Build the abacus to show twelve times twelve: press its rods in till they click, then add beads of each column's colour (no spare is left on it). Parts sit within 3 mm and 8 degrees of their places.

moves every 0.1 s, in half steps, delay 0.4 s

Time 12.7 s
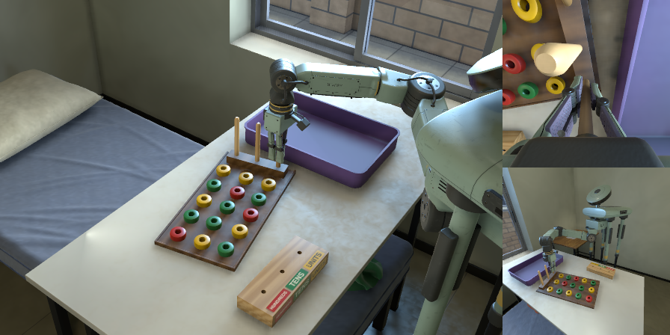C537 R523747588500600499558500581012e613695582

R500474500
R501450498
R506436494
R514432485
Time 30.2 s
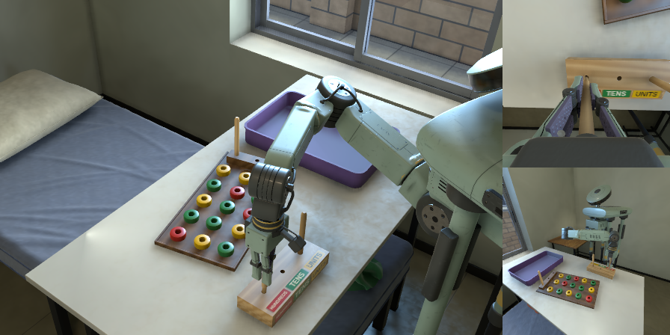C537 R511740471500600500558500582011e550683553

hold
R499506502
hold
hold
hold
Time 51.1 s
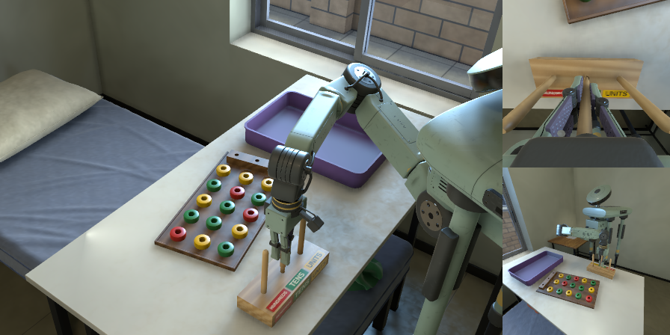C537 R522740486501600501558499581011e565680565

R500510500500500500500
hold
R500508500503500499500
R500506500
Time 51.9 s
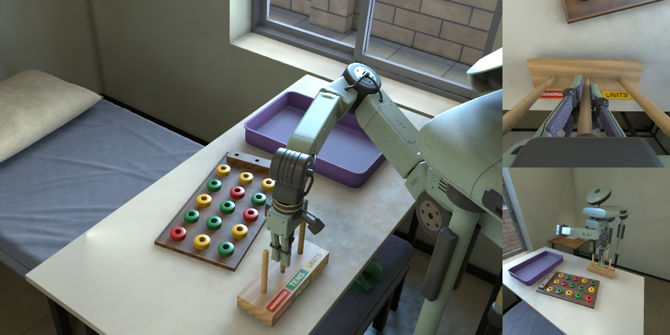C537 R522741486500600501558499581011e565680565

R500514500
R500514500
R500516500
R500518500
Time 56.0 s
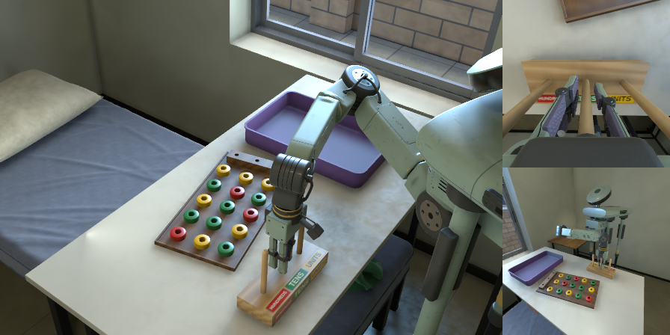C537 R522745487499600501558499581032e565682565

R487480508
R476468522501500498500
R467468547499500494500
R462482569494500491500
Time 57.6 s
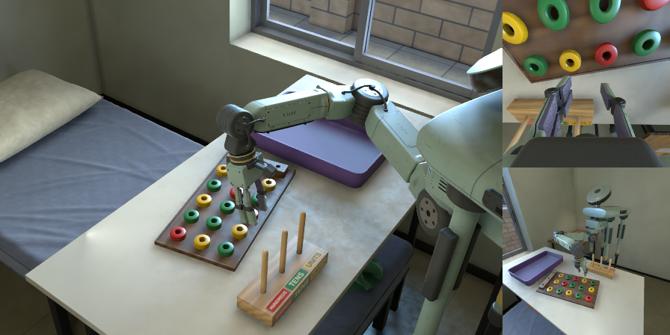C537 R506747530523596484558500582050e575695575

hold
hold
hold
R499516502
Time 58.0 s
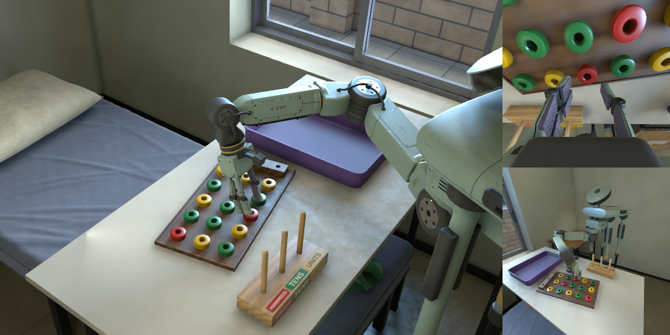C537 R503750541528594480558500581050e574694574

R497532505
R498538503
R499534502
R500520500
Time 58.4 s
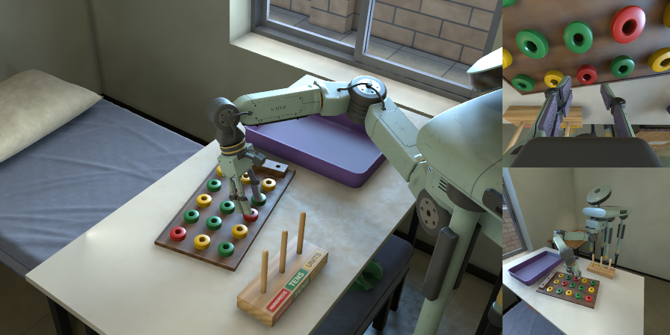C537 R503750541528594480558500582050e574694574

hold
hold
R500500500500500500460
R500500500500500500460
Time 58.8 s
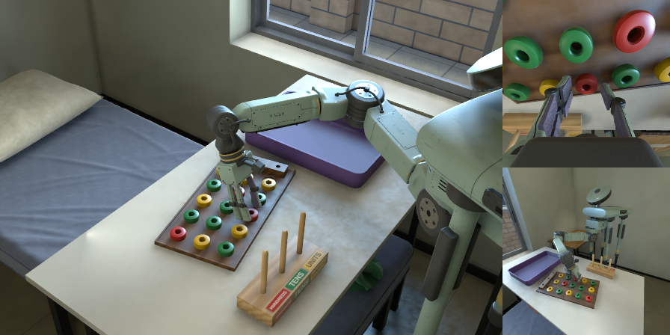C537 R503757541528594480558500582050e573697574

R500500500500500500460
R500500500500500500460
R500500500500500500490
R500500500500500500490
R500500500500500500490
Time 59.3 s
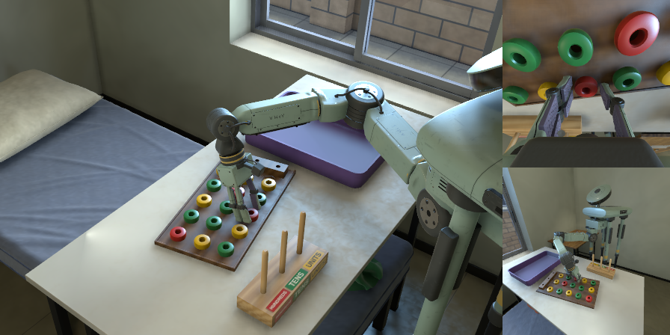C537 R503758541528594481558500582045e573698575

hold
R500496500
R500476500
R501452496
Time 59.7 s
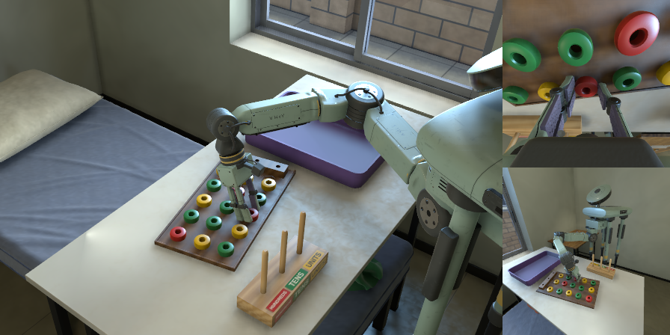C537 R503758541528594481558500582039e573698575

R502428482
R504416464
R506424439
R508440419e484462480
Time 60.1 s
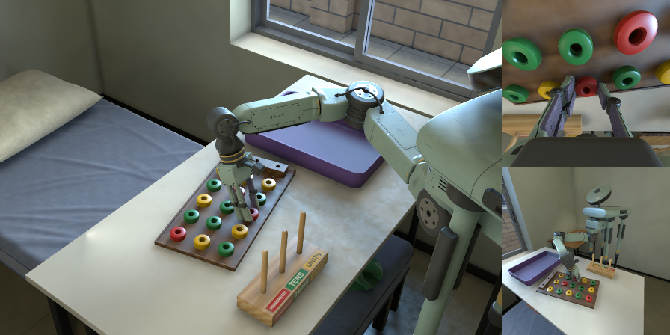C537 R503757541528594481558500582039e573697574

R510446408e481464478
R509448410e481468478
R510446408e479466474
R510448408e478464471
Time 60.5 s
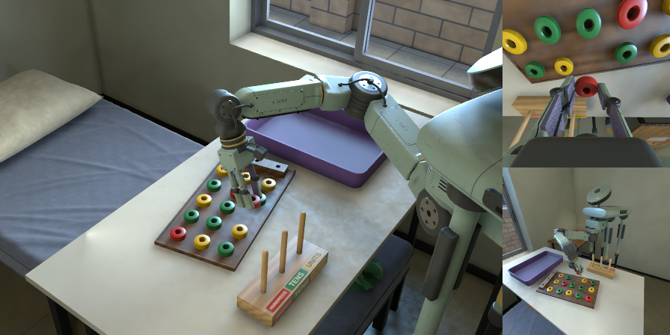C537 R504740534527594481558500582039e573689572

R509446406
R510448408
R511448407
R510452408e464486464
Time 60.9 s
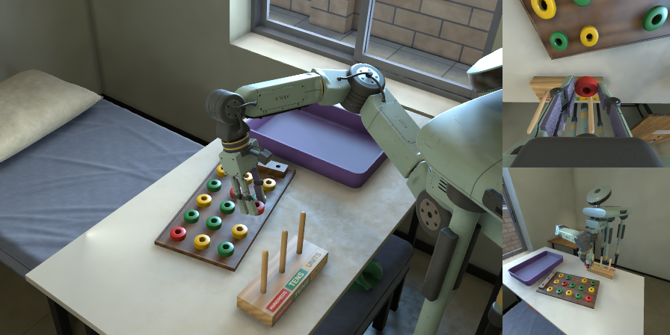C537 R505730517528594481558499582039e568681567

R507470405e454504465
R507490405
R509508424
R506514447
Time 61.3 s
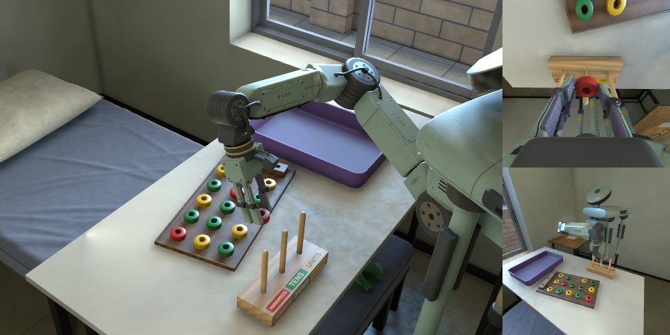C537 R508718497528594481558499582039e562674559

R502512475
hold
R500500500
hold
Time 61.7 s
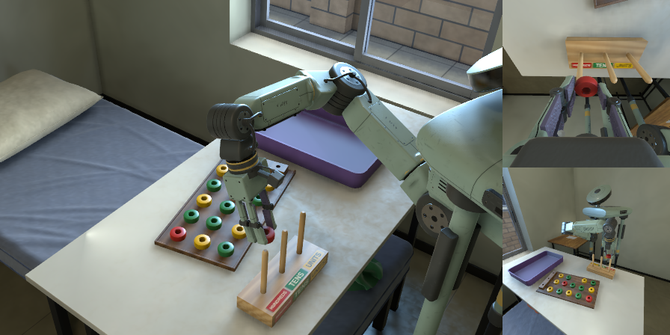C537 R510714475528594481558499582039e553673551

R500500500
hold
hold
R499512502
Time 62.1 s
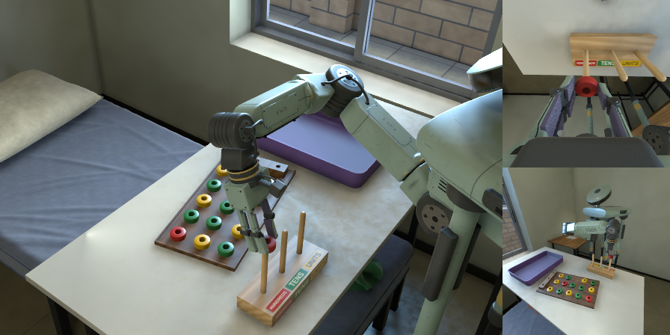C537 R510715472528594481558500582039e552674550

R499524502
R499532502
R500536500
R500552500
R500568500e497526512
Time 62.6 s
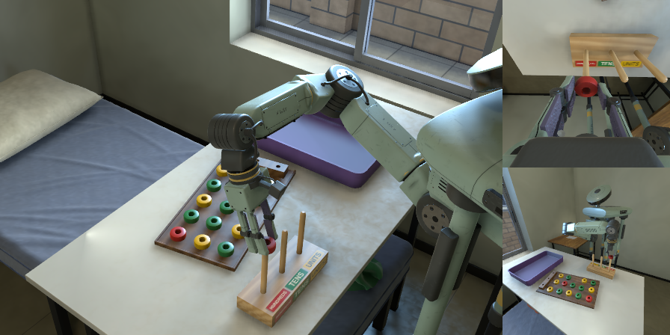C537 R510717472528594481558500582039e552674550

R500578500e497530512
R500580500e495532511
R500578500
R500570500
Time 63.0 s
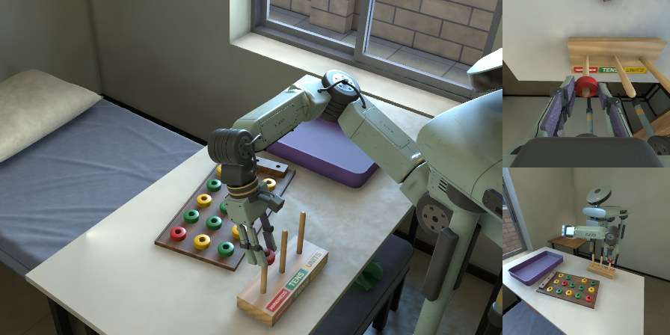C537 R510724472528594481558500582039e551678552

R500552500
R500532500
R500516500
hold
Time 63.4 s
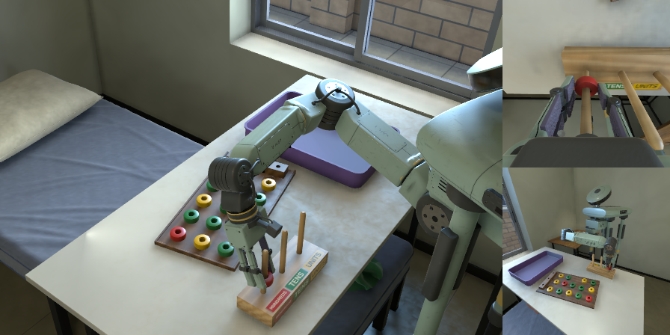C537 R510743472528594481558499582039e549685554

hold
R500500500500500500511
hold
hold
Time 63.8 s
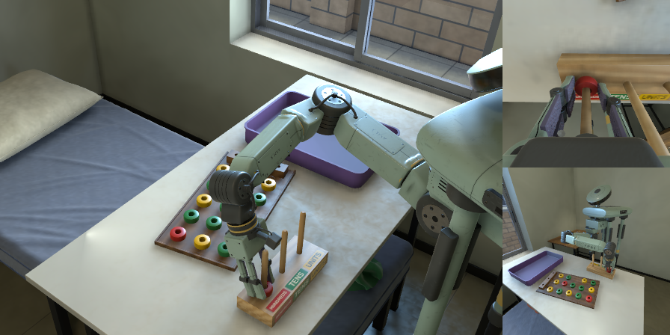C537 R510750472528594480558500582039e549689555

hold
R499498502
R486482510
R469468525
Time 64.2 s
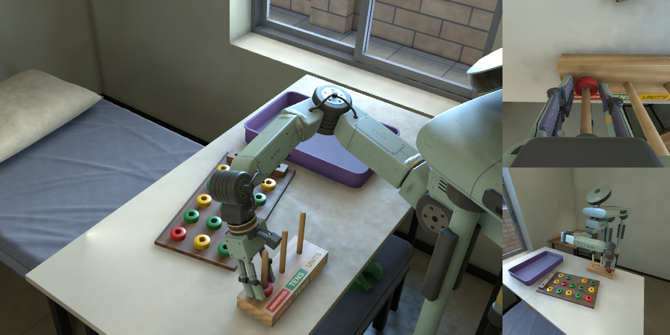C537 R510750472528594480558500582048e549689555

R454470551
R448484576
R448504590e517508518
R452518595e515510517
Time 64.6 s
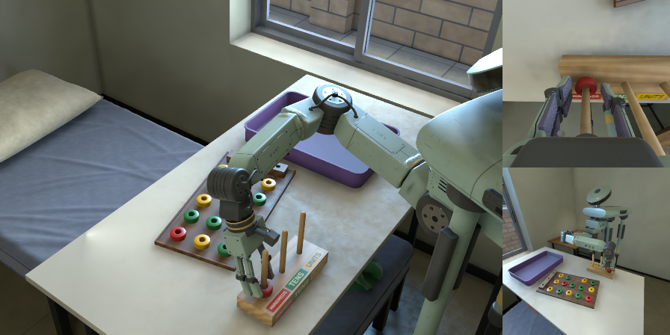C537 R509748473528594480558500582050e549689555

R454522596
R457522591
R465518575
R475514553
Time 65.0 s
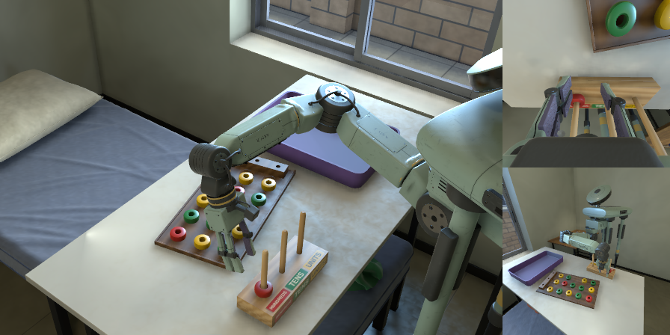C537 R498745487528594480558500582050e551689557

R487508527
hold
hold
R500498500
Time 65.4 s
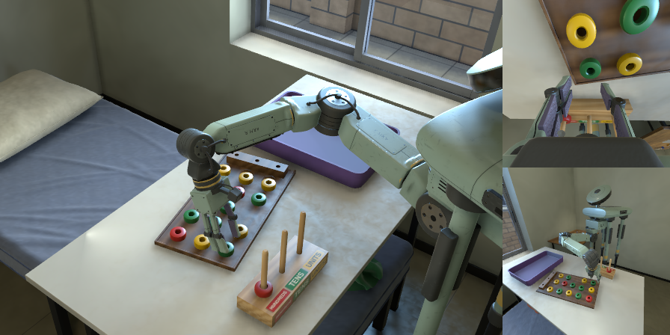C537 R489749508528594480558500582050e553693560

hold
hold
hold
R500516500
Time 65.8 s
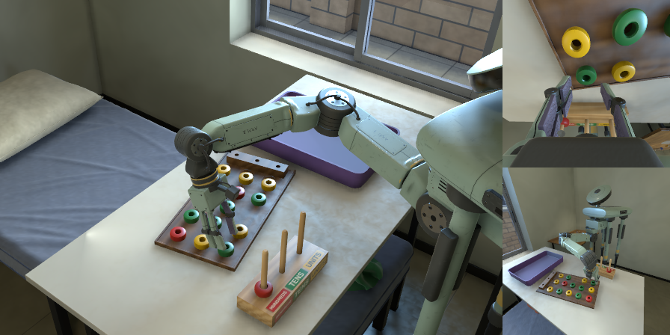C537 R488750510528594480558500582050e553694560

R499532502
R499540502
R500534500
R501522498
hold
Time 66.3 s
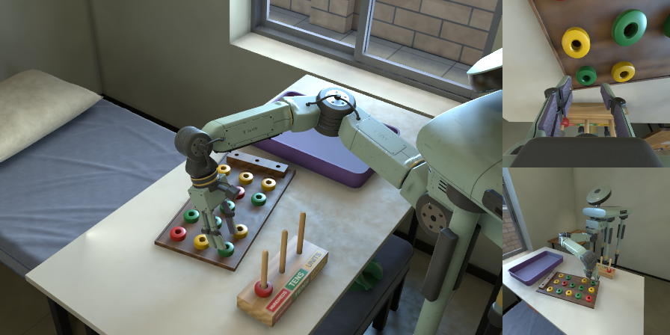C537 R488750510528594480558500582050e553694560

hold
hold
R499500502500502500460
R499500502500502500460
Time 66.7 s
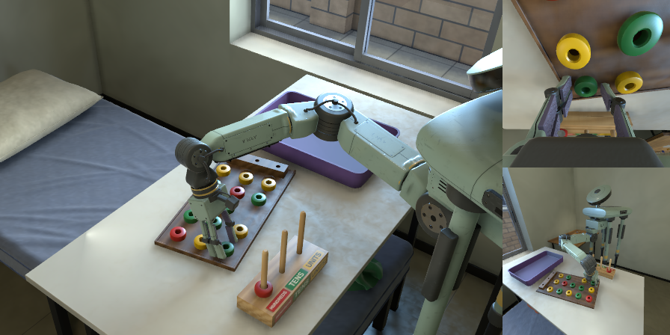C537 R488758510528594480558500582050e552698561

R500500500500500500460
R500500500500500500460
R500500500500500500460
hold
hold
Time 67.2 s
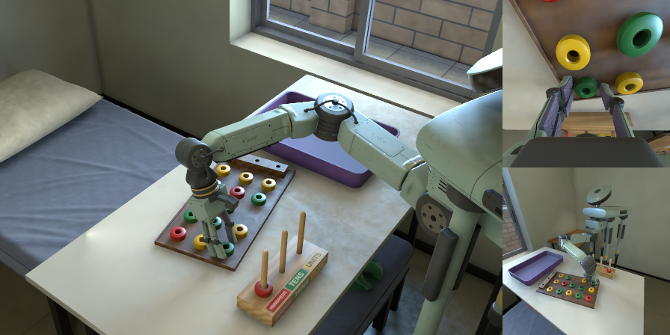C537 R488758510528594480558500581043e552698561

hold
R500486500
R500464500
R505438496
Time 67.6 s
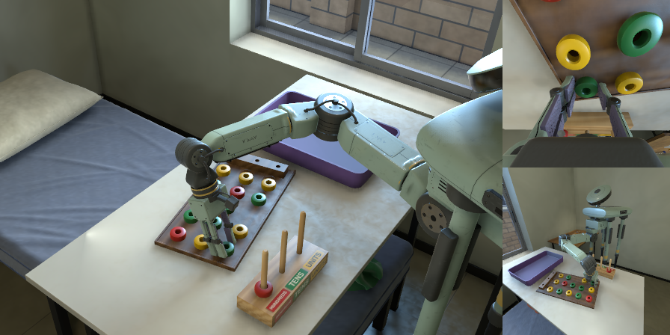C537 R488758510528594480558500581039e552698561

R514418490e508456495
R528410480e516450498
R544412469e525448502
R555418464
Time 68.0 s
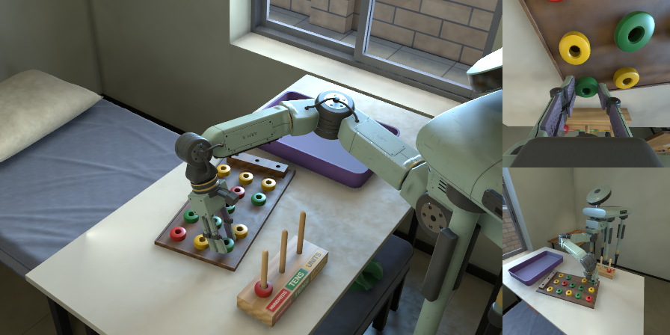C537 R488753510528594480558500581039e552696561

R558420462
R557422461
R558420459
R562434457e527460499
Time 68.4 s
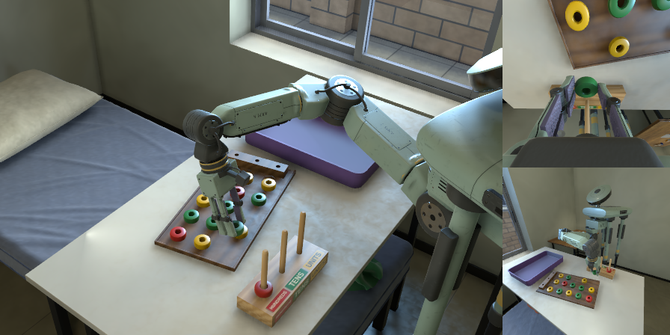C537 R493736506527594480558500581039e556686561

R571458450e527472503
R568484454e514504512
R553504463e502524516
R530512479
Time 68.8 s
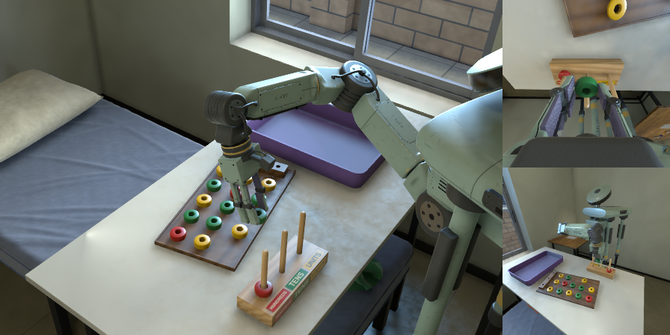C537 R507717496527594481558500581039e562677561

R513508492
R504502498498500499500
hold
hold
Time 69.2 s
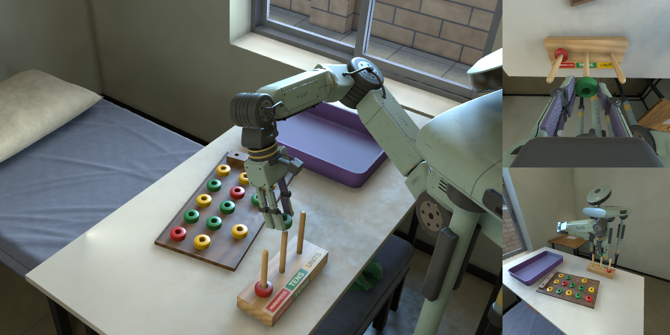C537 R520715488527594481558500581039e565675562

hold
R497512501
R497524501
R498532499
R500536500
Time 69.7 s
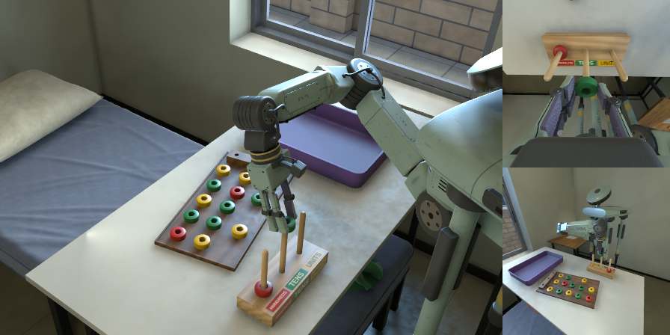C537 R521715487528594480558500581039e565676563

R500552500
R500570500
R500580500e498532511
R500582500e498532511
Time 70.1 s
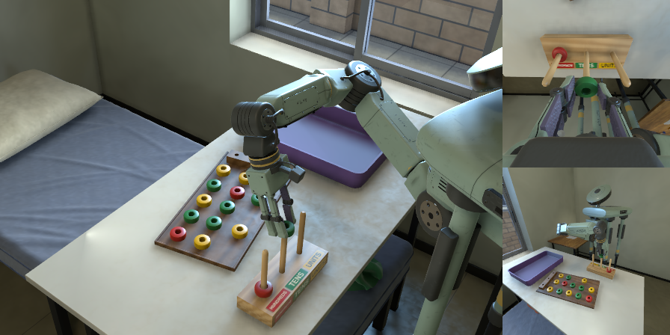C537 R520720487528594480558500581039e565679564

R500576500e498532511
R500572500
R500554500
R500532500
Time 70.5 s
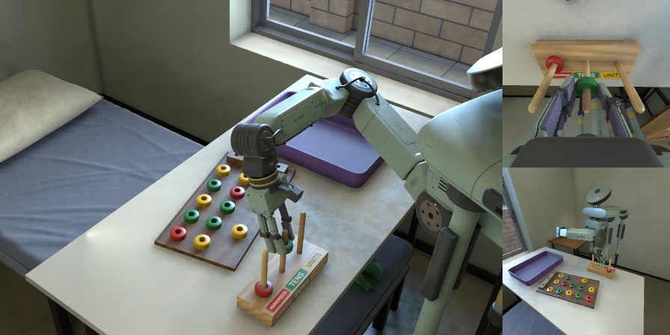C537 R521731487528594480558500581039e564685566

R500514500
hold
hold
R500500500500500500511
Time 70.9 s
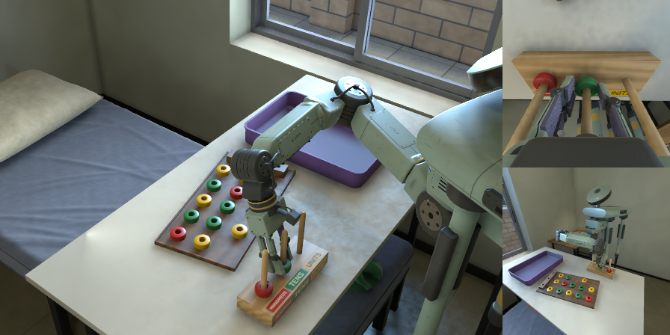C537 R520748487528594480558500581039e563691567

hold
hold
hold
R499498502
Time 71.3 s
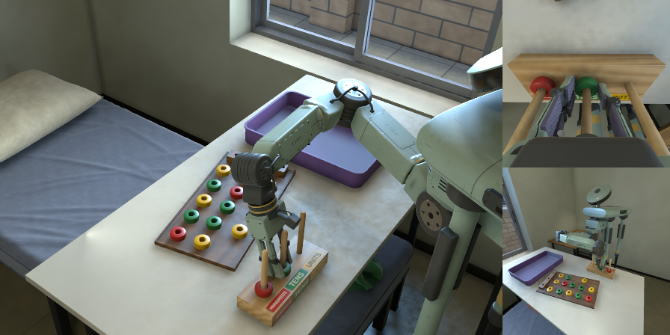C537 R521750487528594480558500581039e563692568

R486484510
R471470522
R455468540
R442478555
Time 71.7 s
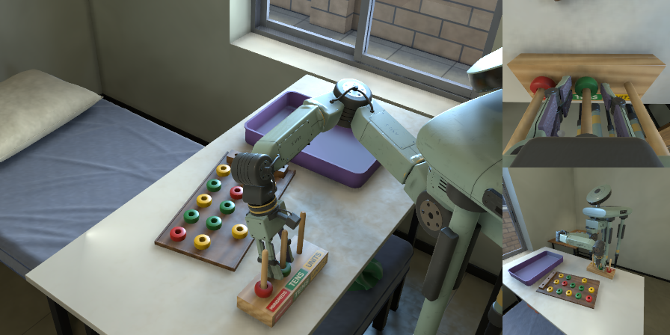C537 R521750487528594480558500581050e563692568

R435492570
R435506574
R435514577e489510495
R435516577e488506492
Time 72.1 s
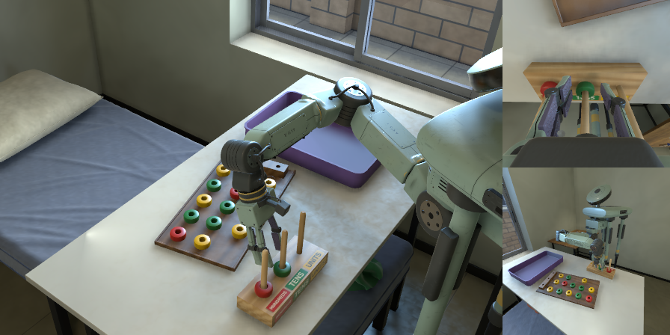C537 R513744493528594480558500581050e563691567

R435516577
R436514576
R436514576
R437514574
